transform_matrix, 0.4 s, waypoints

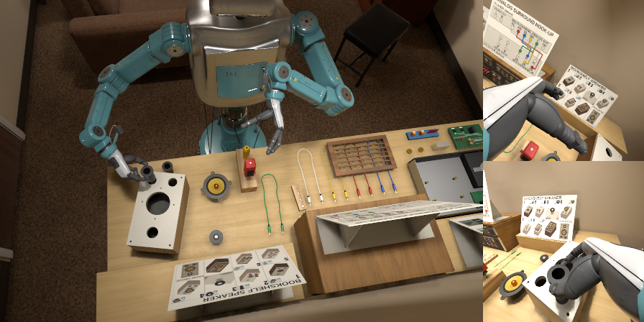R 443 -413 1072, -1 68 -73, 100 0 -1, 26, tips 15 18 124, 15 73 125, 6 45 63. L 464 -7 1282, 47 -78 -42, -77 -59 24, 96, tips 15 12 123, 21 -106 124, 4 -106 125. Base. Camera 922 -166 2238, -37 9 -92, 15 99 4
right matrix: 0.001 1.000 -0.007 0.443 0.730 0.004 0.683 -0.413 0.683 -0.006 -0.730 1.072; gripper: 0.026; thumb: 0.015 0.018 0.124; index: 0.015 0.073 0.125; middle: 0.006 0.045 0.063
left matrix: 0.434 -0.770 0.467 0.464 -0.215 -0.592 -0.777 -0.007 0.875 0.237 -0.422 1.282; gripper: 0.096; thumb: 0.015 0.012 0.123; index: 0.021 -0.106 0.124; middle: 0.004 -0.106 0.125
base: 0.000 0.000 0.000

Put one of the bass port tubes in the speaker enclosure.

right matrix: 0.004 1.000 -0.010 0.445 0.724 0.004 0.689 -0.415 0.689 -0.010 -0.724 1.036; gripper: 0.010; thumb: 0.016 0.038 0.120; index: 0.017 0.054 0.120; middle: 0.006 0.044 0.063
left matrix: 0.434 -0.770 0.467 0.464 -0.215 -0.592 -0.777 -0.007 0.875 0.237 -0.423 1.281
